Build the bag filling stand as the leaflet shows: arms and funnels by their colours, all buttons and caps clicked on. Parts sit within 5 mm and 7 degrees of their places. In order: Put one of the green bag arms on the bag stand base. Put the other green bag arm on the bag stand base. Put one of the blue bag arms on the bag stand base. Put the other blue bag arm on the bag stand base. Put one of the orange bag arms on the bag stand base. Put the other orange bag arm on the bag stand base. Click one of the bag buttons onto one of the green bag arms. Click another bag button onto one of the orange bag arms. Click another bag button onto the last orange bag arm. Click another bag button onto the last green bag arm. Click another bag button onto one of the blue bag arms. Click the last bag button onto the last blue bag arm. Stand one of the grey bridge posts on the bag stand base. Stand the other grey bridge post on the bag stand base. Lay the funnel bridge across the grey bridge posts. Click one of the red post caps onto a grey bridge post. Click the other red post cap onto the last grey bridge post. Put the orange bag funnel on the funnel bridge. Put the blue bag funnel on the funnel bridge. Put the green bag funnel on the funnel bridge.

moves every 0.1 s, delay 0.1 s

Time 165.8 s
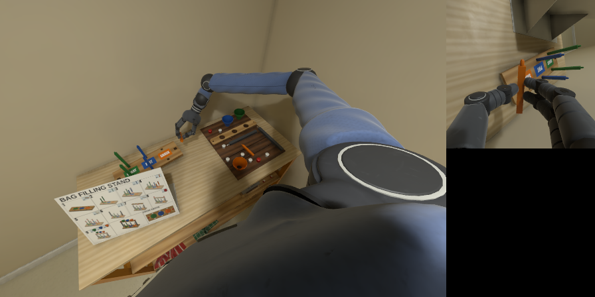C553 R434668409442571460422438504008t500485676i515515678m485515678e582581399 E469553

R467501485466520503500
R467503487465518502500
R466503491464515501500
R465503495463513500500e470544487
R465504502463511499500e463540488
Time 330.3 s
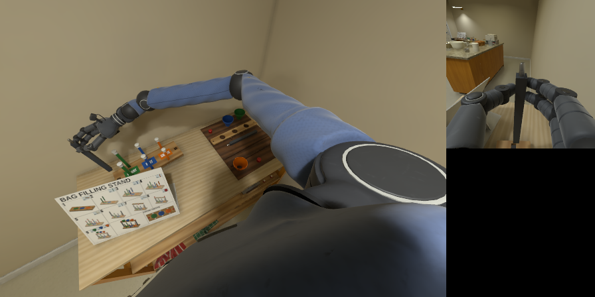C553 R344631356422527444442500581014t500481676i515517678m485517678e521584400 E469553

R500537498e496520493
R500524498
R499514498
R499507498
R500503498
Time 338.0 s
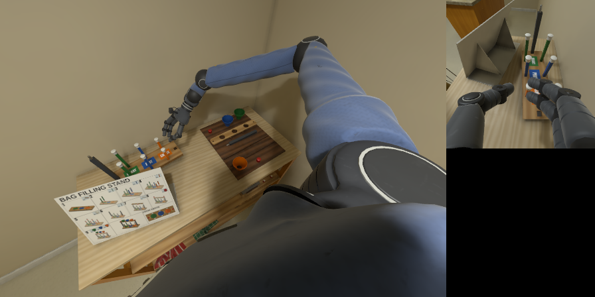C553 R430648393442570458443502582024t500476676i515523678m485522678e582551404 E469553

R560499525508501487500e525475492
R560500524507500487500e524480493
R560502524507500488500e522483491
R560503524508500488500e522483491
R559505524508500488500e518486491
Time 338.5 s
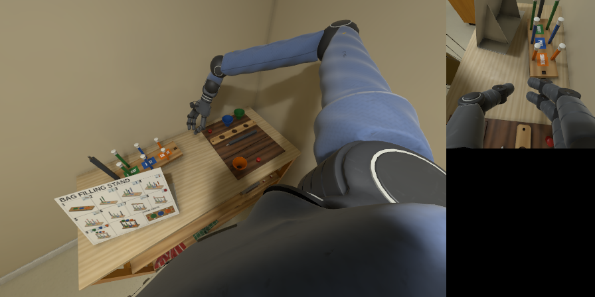C553 R463649407457585469444503583024t500476676i515523678m485522678e598540399 E469553

R559508524508501488500e517490491
R558511524508501488500e517494492
R558514524508501488500e514494493
R557520523508501487500e510498495
R554526522508501487500e507503497
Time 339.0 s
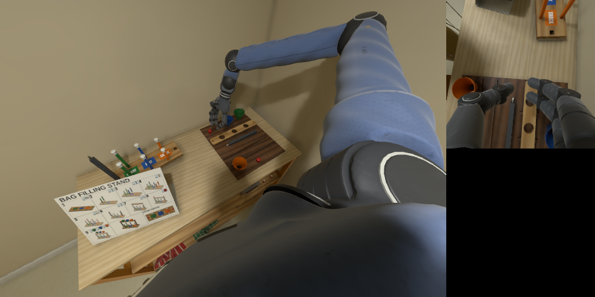C553 R498656422477596483447502585024t500476676i515523678m485522678e610535392 E469553

R551531521509501488500e504505498
R548538519509501488500
R545543518508501489500
R540544516507500491500
R535544514506500493500
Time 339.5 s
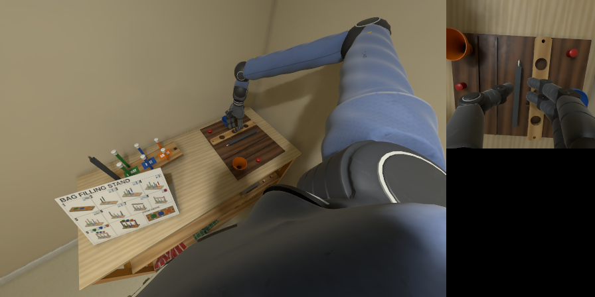C553 R522674432494600495448501586024t500476676i515523678m485522678e613539391 E469553

R524540509e498522501
R513533504502500498500
R504521500e496517502
R501512499
R500507498
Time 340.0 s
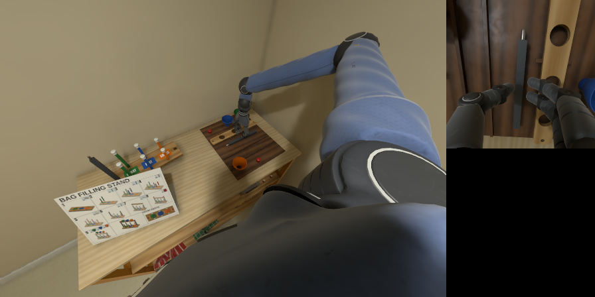C553 R533693436501600499448501586024t500476676i515523678m485522678e612548392 E469553

R499502499
R499500499
hold
hold
hold
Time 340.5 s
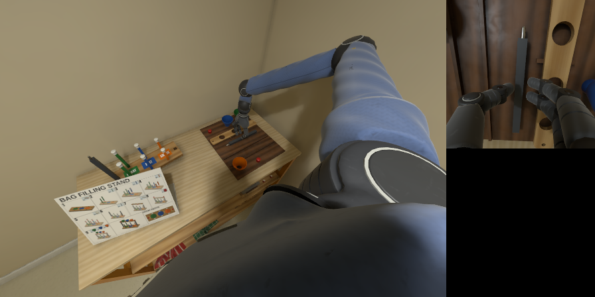C553 R533695437501600500448500586024t500476676i515523678m485522678e611549392 E469553

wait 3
R501505498499501499500
R502511497
R502515497499501499500
R501513498
R500507498
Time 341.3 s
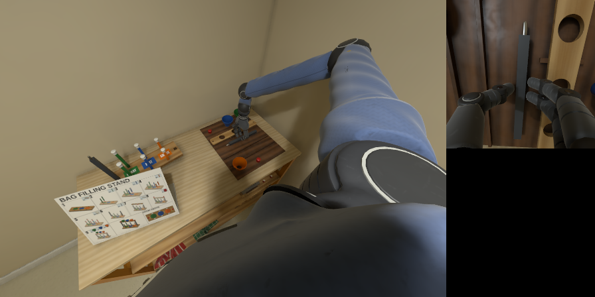C553 R534701436502600498449503586024t500476676i515523678m485522678e609552393 E469553

hold
hold
hold
hold
R499499499
hold
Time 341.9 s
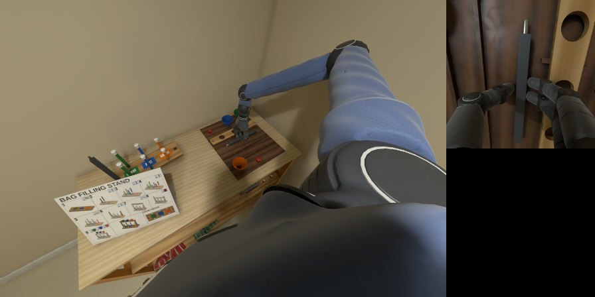C553 R534702436502600498449502586024t500476676i515523678m485522678e609552393 E469553

R499499499
hold
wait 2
R500500498
R501501498500499500500
R501502498
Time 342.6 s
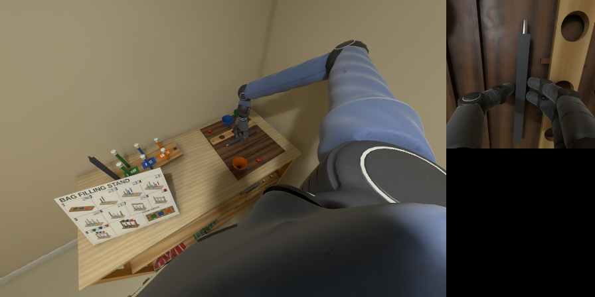C553 R534703436502600498449502586024t500476676i515523678m485522678e609553393 E469553

R500501499
hold
hold
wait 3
R500498498
R501498498
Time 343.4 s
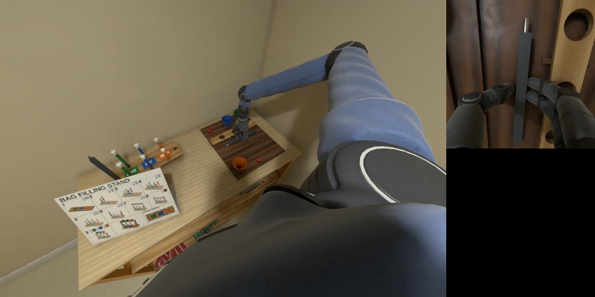C553 R534704436502600498449503586024t500476676i515522678m485522678e609553393 E469553

hold
hold
hold
Rt500505500i500494500m500495500
hold
Rt500505500i500494500m500495500
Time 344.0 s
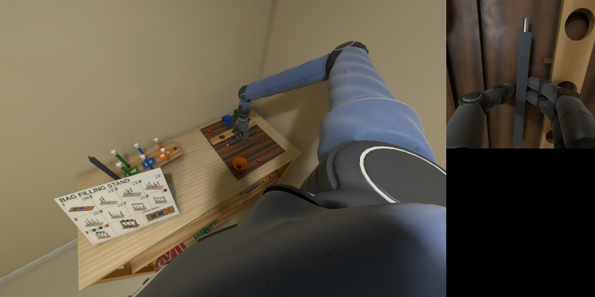C553 R535704436502600498449503586020t500478677i515520679m485520678e609553393 E469553

Rt500501500i500499500m500499500
Rt500509496i500493497m500494497
Rt500518492i500486494m500487495
Rt500524489i500481492m500482493
hold
Ri500481492m500482493
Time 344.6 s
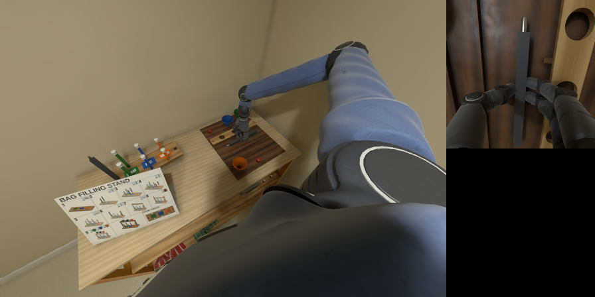C553 R535704436502600498449503586014t500481676i515518678m485518678e609553393 E469553

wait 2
R499495499
R499491499
R500488498
R500486498e501495500
R500487498e499494501
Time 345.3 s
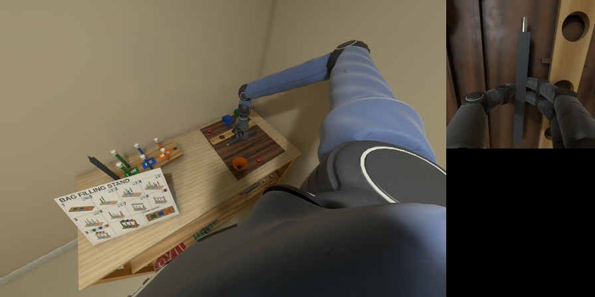C553 R535701436502600498449502586014t500481676i515518678m485518678e610552393 E469553

R500489498
R500493499
hold
hold
R499486499
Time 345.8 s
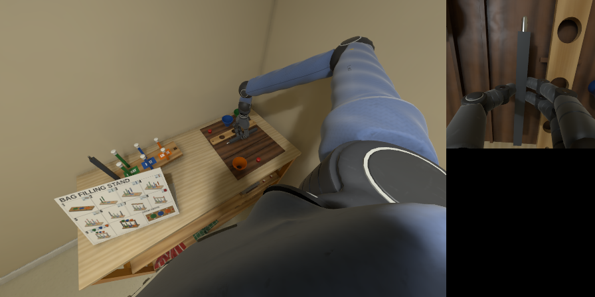C553 R535697436502600498449502586014t500481676i515518678m485518678e611550392 E469553

R497471498
R490455497498500503500
R481446495495500507500
R475441494491499511500e511484494
R470441494487499516500e510485494
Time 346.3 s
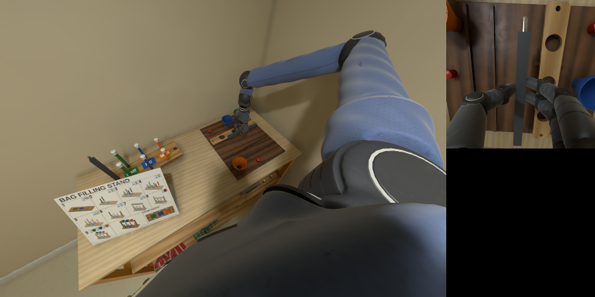C553 R530681435497600495449502586014t500481676i515518678m485518678e616545390 E469553

R464444494486499519500e507490495
R459450493485499519500
R452459491485499520500
R445469489485499520500
R440477488486499521500e485514509
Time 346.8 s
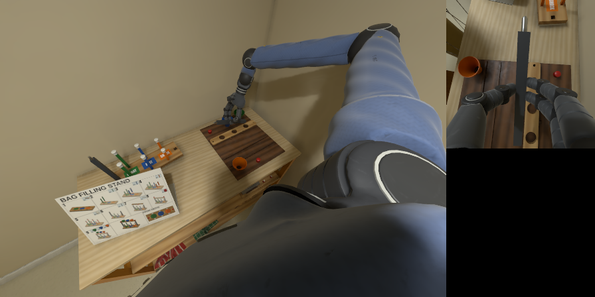C553 R510655431466590472446506584014t500481676i515518678m485518678e618541388 E469553

R437485487486499521500e480517511
R437491487486499521500
R436496486486500522500
R436500486486500522500
R436502486486500522500e472546508
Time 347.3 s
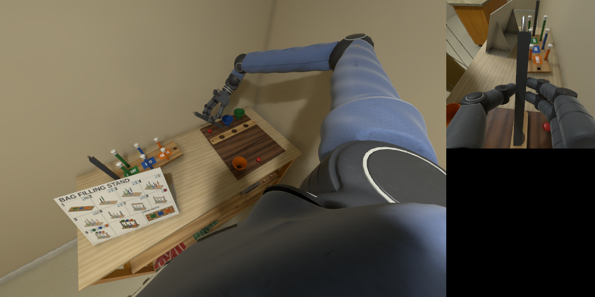C553 R477646425439563452442506581014t500481676i515518678m485518678e609550393 E469553

R437503486487501521500e471546507
R440503486488501520500e470551504
R441504486488501520500e468559500
R441505486488502520500
R442510486489502517500
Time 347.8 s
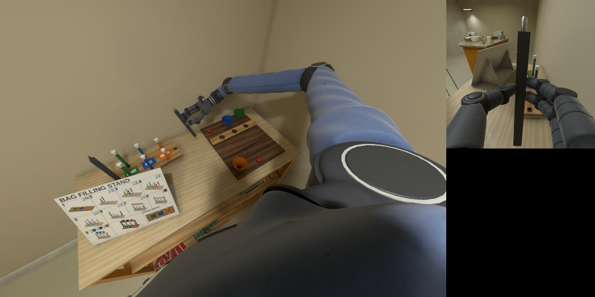C553 R444647419424525441439503580014t500481676i515518678m485518678e592574397 E469553

R444515487492502513500
R457522489495501509500
R477528493
R492525497499502502500
R498517497
